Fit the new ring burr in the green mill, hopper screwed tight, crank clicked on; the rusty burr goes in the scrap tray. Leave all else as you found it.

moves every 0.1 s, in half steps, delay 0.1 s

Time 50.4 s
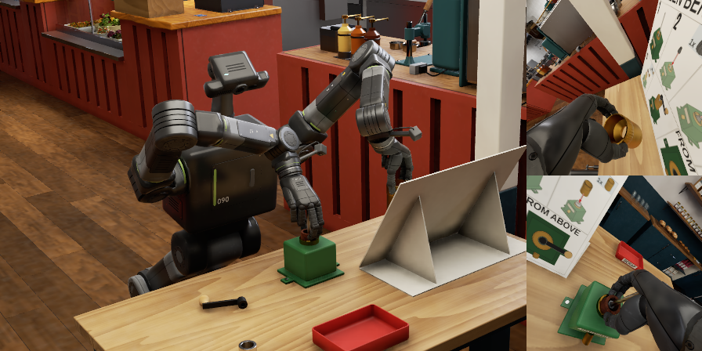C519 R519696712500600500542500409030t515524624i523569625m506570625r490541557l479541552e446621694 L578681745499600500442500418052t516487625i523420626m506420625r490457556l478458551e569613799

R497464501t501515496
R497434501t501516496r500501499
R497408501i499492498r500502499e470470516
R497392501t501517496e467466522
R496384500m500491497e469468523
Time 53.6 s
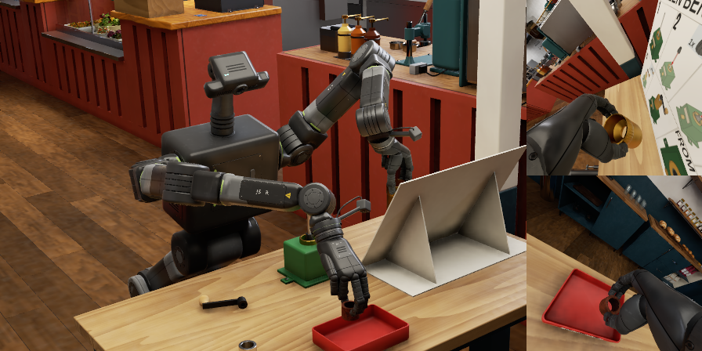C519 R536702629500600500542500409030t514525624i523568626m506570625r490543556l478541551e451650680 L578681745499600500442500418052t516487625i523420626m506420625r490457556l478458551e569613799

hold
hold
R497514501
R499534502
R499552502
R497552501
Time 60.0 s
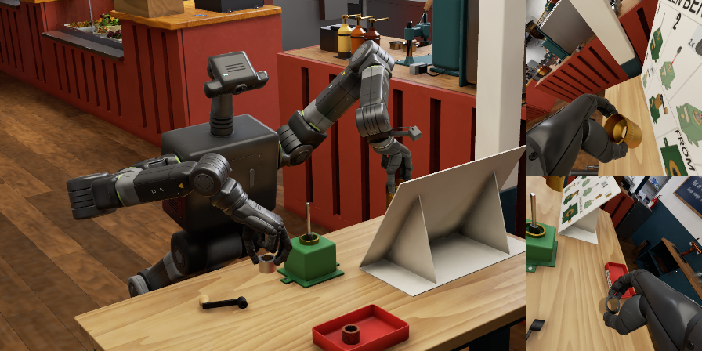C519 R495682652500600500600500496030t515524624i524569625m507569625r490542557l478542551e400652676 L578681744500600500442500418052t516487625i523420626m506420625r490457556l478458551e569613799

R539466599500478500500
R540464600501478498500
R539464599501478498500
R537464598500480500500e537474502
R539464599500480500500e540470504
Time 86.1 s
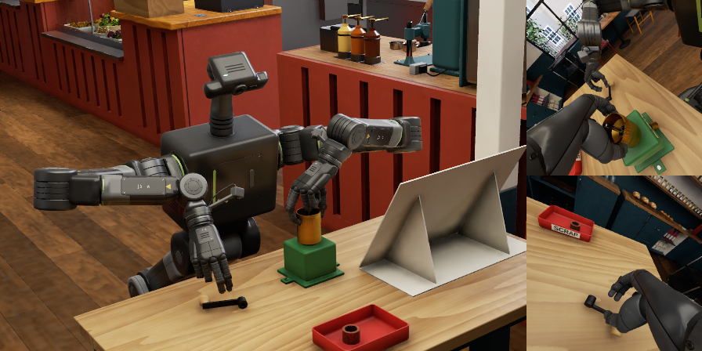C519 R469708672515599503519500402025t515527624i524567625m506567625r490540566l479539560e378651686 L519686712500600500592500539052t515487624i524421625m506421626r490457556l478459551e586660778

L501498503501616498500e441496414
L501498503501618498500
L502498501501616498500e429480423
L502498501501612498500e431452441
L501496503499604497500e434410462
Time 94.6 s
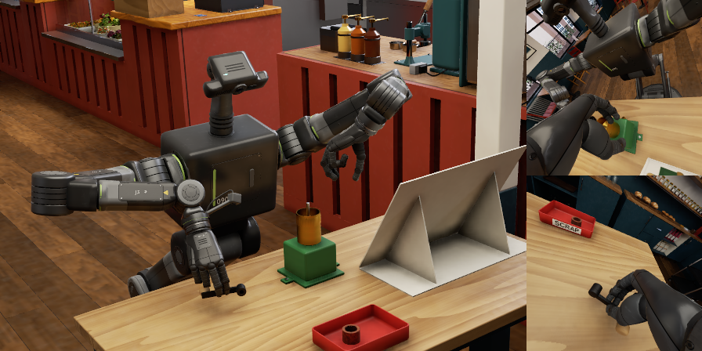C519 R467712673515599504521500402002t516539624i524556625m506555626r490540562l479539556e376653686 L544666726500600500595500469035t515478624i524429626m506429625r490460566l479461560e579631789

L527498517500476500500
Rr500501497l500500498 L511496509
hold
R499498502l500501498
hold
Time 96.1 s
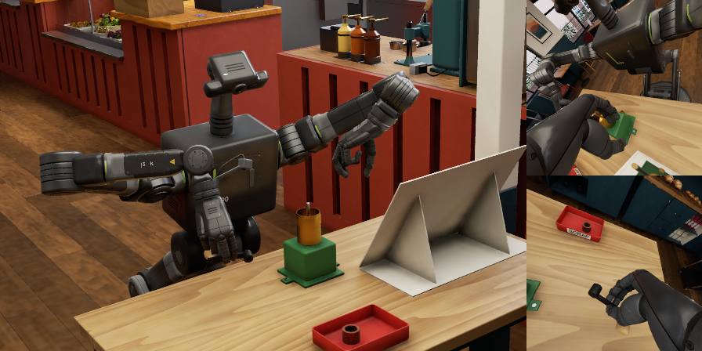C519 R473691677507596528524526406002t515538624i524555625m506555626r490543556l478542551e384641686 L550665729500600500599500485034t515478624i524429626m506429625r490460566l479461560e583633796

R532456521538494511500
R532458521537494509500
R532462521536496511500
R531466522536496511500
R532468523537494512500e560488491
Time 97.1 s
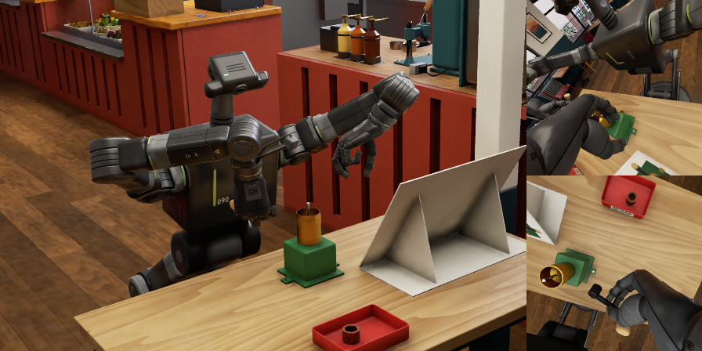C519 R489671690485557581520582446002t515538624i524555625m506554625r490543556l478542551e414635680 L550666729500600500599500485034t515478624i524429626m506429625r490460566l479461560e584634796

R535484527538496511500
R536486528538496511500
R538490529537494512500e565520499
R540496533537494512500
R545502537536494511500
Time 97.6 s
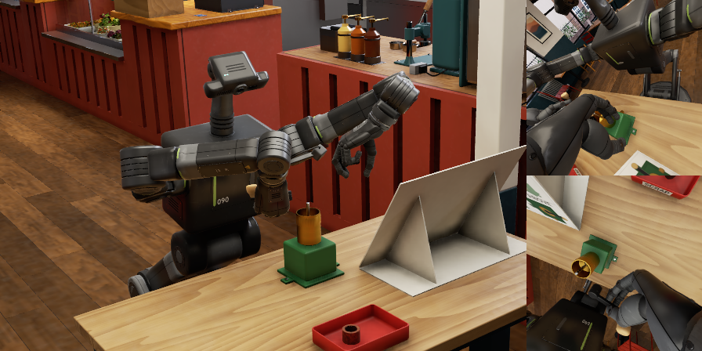C519 R499666697477525594513597477002t515538624i524555625m506554625r490543556l478542551e431639678 L550666729500600500599500485034t515478624i524429626m506429625r490460566l479461560e584634796

R547510538534496510500
R542520534524498506500
R530526527517498504500
R514522516e519530496
R503514507e509528494
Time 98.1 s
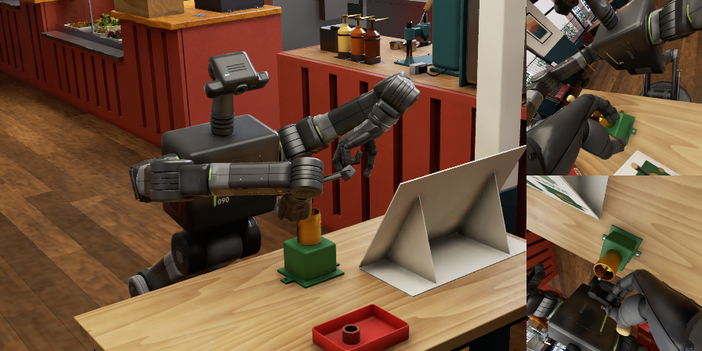C519 R510669705472499596506600502002t515538624i524555625m506554625r490543556l478542551e445648678 L551666729500600500599500485034t515478624i524429626m506429625r490460566l479461560e584634796

R497506501e499512497
Re503504499
hold
hold
hold
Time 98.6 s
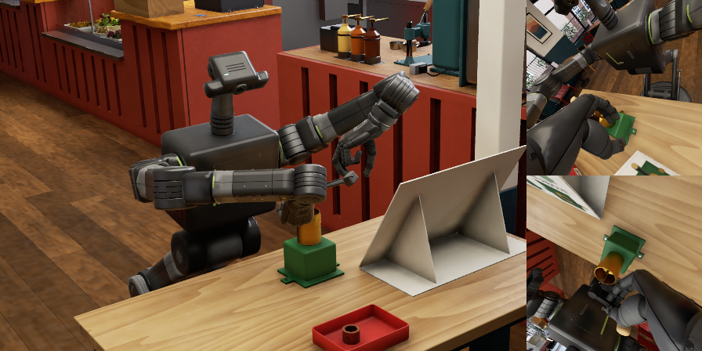C519 R510671706472498596506600503002t515538624i524555625m506554625r490543556l478542551e445651678 L550666729500600500599500485034t515478624i524429626m506429625r490460566l479461560e584634796

hold
R494498501
hold
R494498501
hold
R497498501
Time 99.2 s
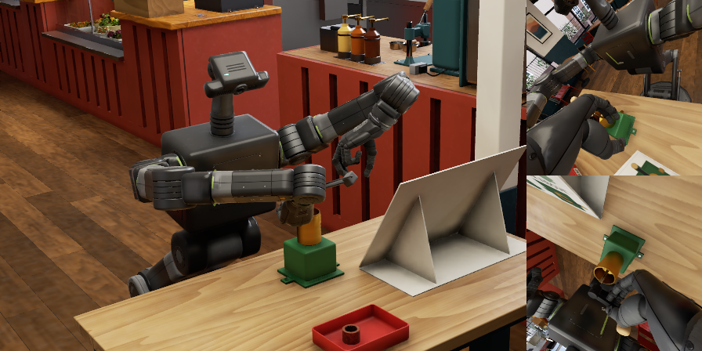C519 R510671706472498596506600503002t515538624i524555625m506554625r490543556l478542551e445651677 L550666729500600500599500485034t515478624i524429626m506429625r490460566l479461560e584634796

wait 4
R499502502
R500506500
R498510499
R497510501
R496510502
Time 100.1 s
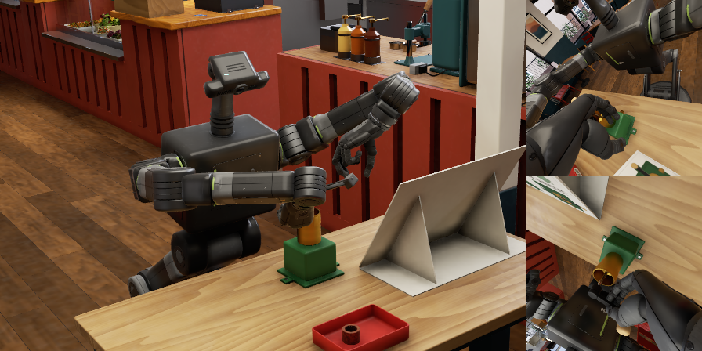C519 R510673706472498596506600503002t515538624i524555625m506554625r490543556l478542551e445652677 L550666729500600500599500485034t515478624i524429626m506429625r490460566l479461560e584634796

R496510502
R497506501t500510497m500493496
hold
hold
hold
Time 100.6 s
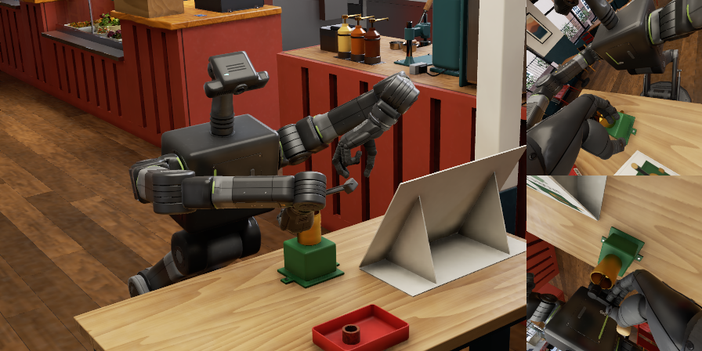C519 R510675706472498596506600503002t515538624i524555625m506554625r490543556l478542551e445653677 L550666729500600500599500485034t515478624i524429626m506429625r490460566l479461560e584634796

R496502502
R499504502t500508498i499496499m500495498
R499506502t500503499i500499499m500498499
R497506501t500499500i500501500m500501500
R497504501t500499500i500502500
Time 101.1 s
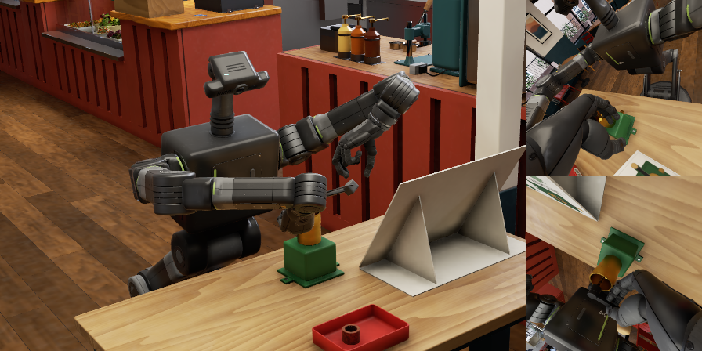C519 R510676706472498596506600503003t515537624i524555625m506555625r490543556l478542551e445654677 L550666729500600500599500485034t515478624i524429626m506429625r490460566l479461560e584634796

R498500499t500498500i500502500m500502500
R499500497t500498500i500503500m500503500
R500498493t500495499i500506500m500507500r500499501l500499501
R501498477t500493499i500507500m500509500r500500503l500500503
R501496458498502499500t500495500r500498506l500499504
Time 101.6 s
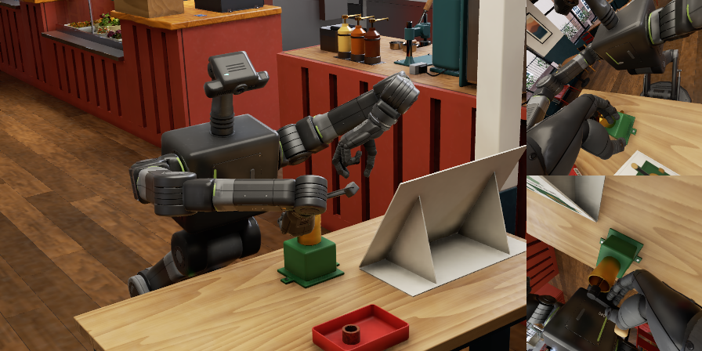C519 R511677704472498596506600503013t515532624i524561625m506560625r490543557l478541552e445654677 L550666729500600500599500485034t515478624i524429626m506429625r490460566l479461560e584634796

R489494436496508500500i500503501r500499503l501497504e506478509
R467488422491514499500i500502501r500497504l501498504e486446510
R439480425487520499500r500498504l501499504e444450497
R419480438482526498500l500500502 L493496500
R406480446481528497500r500500502l500500502 L477498488
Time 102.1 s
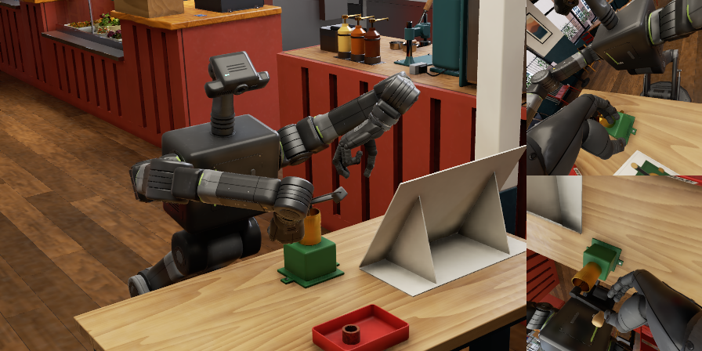C519 R504675687483505598506600496022t515528624i524566626m506565625r490539564l479539558e442647678 L551666729500600500599500485034t515478624i524429626m506429625r490460566l479461560e584634796

R407480452482526498500 L456500472
R427484458487522499500r500501501 L432502454e487514439
R450488467489516498500 L417502441e480520420
R476494482 L411506435e473522413
R492496495 L418508442e469522418
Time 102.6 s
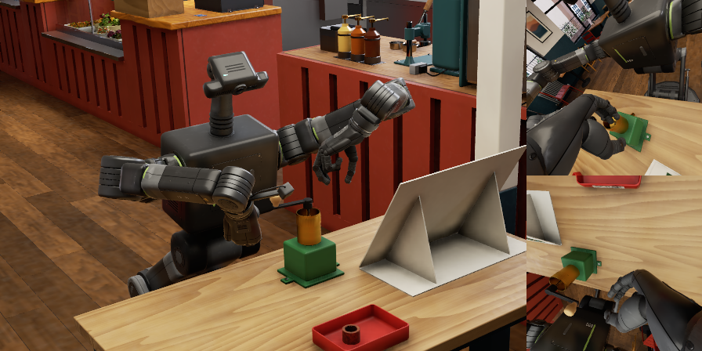C519 R486672676503518598506598482022t515528624i524566626m506566625r490540566l478539560e418643676 L536666719500600500599500485034t515478624i524429626m506429625r490460566l479461560e581635785

L443518463e484530444
L470528483e495526468
L492520497e503516492
Le500506496
L501498503
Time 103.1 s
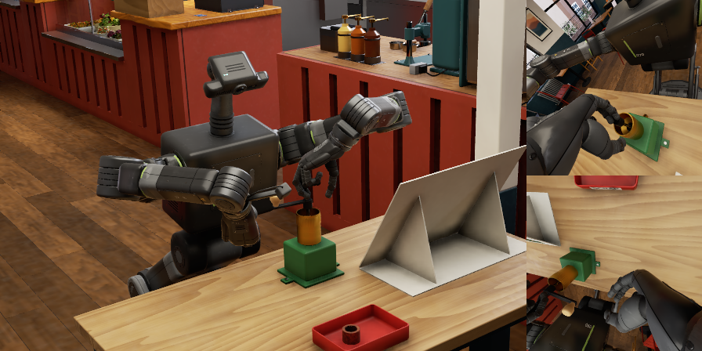C519 R486672676503518598506598482022t515528624i524566626m506566625r490540566l478539560e417643676 L526671711500600500599500485034t515478624i524429626m506429625r490460566l479461560e577641773

hold
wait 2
R502498504
hold
R502498504
hold
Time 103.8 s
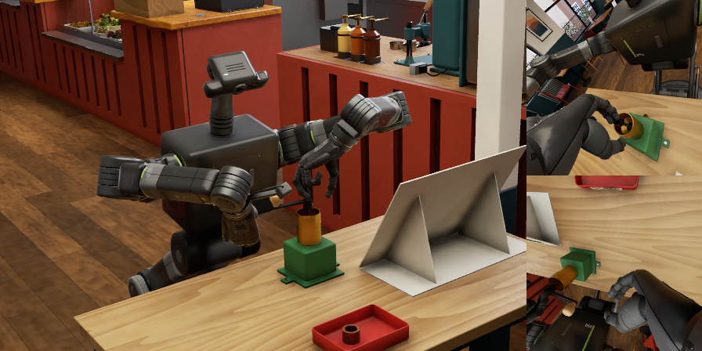C519 R486672676503518598506598482022t515528624i524566626m506566625r490540566l478539560e417643676 L526671711500600500599500485034t515478624i524429626m506429625r490460566l479461560e577641773

hold
hold
L500506504
L498514503
L498520503
R501498503 L502528501
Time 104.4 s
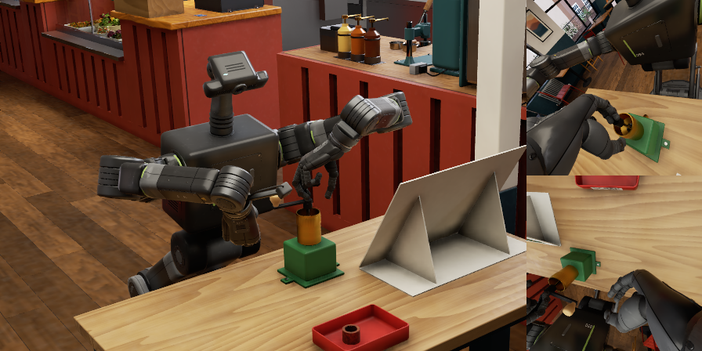C519 R486671676503518598506598482022t515528624i524566626m506566625r490540566l478539560e417643676 L525672711499600500599501485033t515478624i523430625m506429625r490460566l479461560e577641773

L504532500i501497501m500499501
L504534500500500496500m500498501
L506534499i501495502m500497502
Li501494502m500496502
Li501493502m500495502
hold
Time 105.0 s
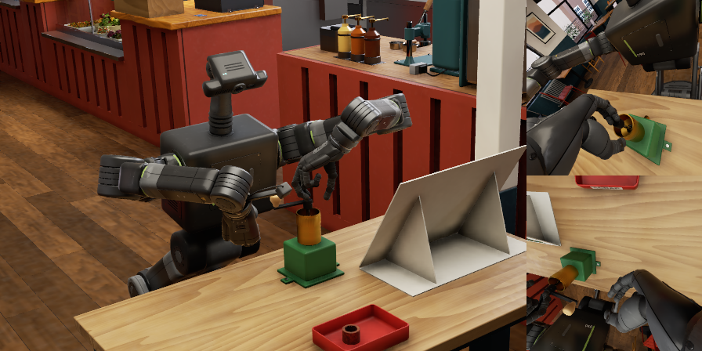C519 R486672676503518598506598482022t515528624i524566626m506566625r490540566l478539560e418643676 L525672712497600499599503485031t515478625i523432624m506431624r490460566l479461560e578643773

Rt500497500i500503500m500503500 L507530500i501492503m500494503
Rt500491500i500508500m500509500 L504514500
Rt500486500i500513500m500513500 L503494502t500503500i501488503m500491503
Rt500484500i500516500m500516500 L506464509t500509500i501482501m500485502e491476503
Rt500483500i500517500m500517500 L515436521t500514500i501476499m500479500e494466517
L538436541t500516500i500486499m500484499e507472533
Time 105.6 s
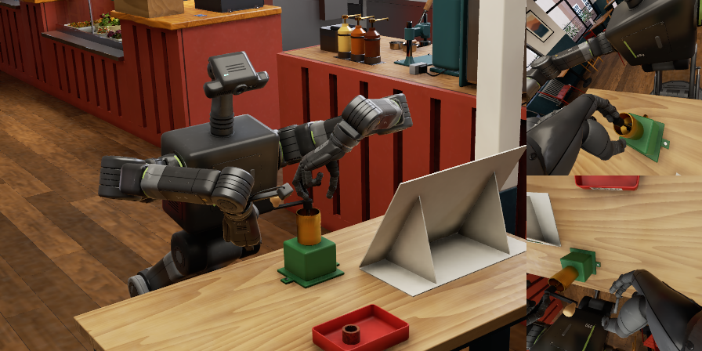C519 R487672676503518598506598482050t515515624i524579626m506579625r490540566l478539560e417643676 L526670711499600500599501485046t515481625i524420627m506421627r490460566l479461560e577641773

L561462556i499496500m500494499e527496551
L579486563i499503500m500501499e536510559
L582492560e534514558
L581492559e530514560
L575492558e525512554
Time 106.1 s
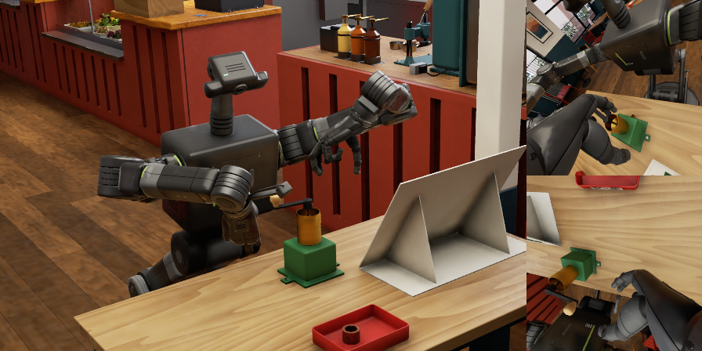C519 R486671676503518598506598482073t515503624i524591626m506591625r490540566l478539560e417643676 L541661724500600499599500485073t515497625i524409626m506409625r490460566l479461560e583639786

L559494548
L540496533
L520498517
L506498506
hold
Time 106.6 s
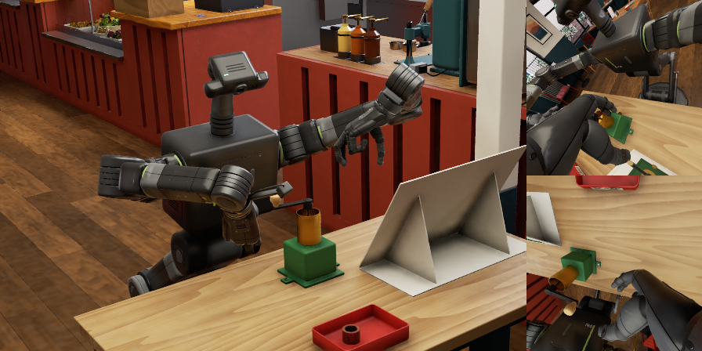C519 R487671676503518598506598482073t515503624i524591626m506591625r490540566l478539560e417643676 L555660734500600499599500485073t515497625i523410626m506409625r490460566l479461560e588642796

hold
hold
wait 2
L497498501
hold
hold
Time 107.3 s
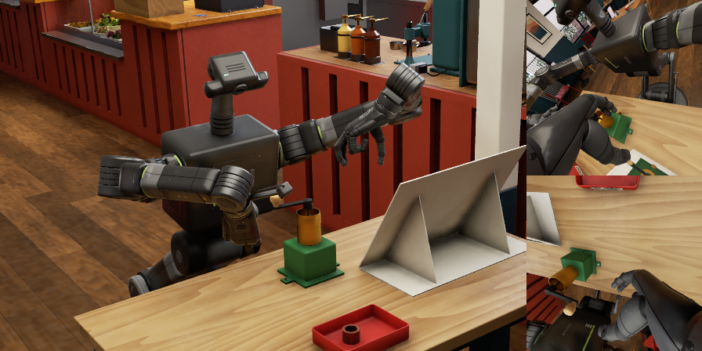C519 R487671676503518598506598482073t515503624i524591626m506591625r490540566l478539560e417643676 L555660734500600500599500485073t515497625i523410626m506409625r490460566l479461560e588642796

hold
hold
hold
hold
hold
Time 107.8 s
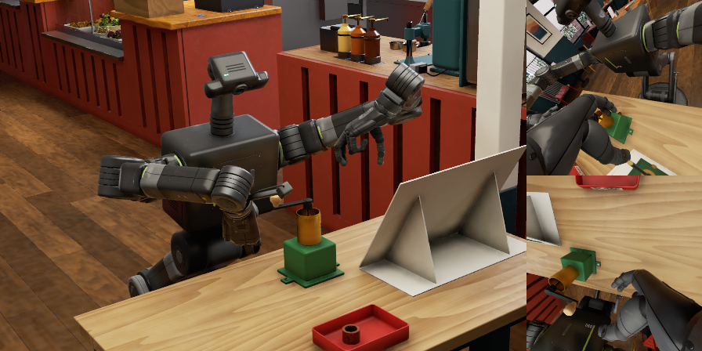C519 R487671676503518598506598482073t515503624i524591626m506591625r490540566l478539560e417643676 L554660734500600500599500485073t515497625i523410626m506409625r490460566l479461560e588642796

hold
hold
hold
hold
hold
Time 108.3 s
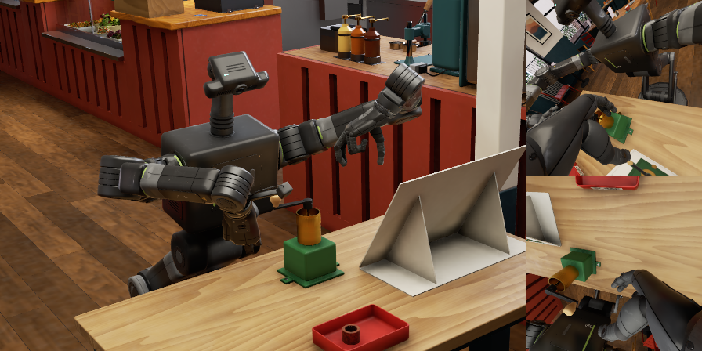C519 R487671676503518598506598482073t515503624i524591626m506591625r490540566l478539560e417643676 L554660734500600500599500485073t515497625i523410626m506409625r490460566l479461560e588642796

done
